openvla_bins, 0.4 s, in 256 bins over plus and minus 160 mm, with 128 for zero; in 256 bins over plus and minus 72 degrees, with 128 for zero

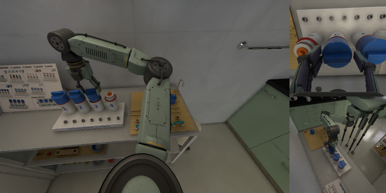R -294 -31 527, 0 71 71, -100 3 -3, 73. Base. Head -5 45. Camera 548, 0 -71 -71

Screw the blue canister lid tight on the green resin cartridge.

128 129 128 128 91 91 69 128 128 128 128 128
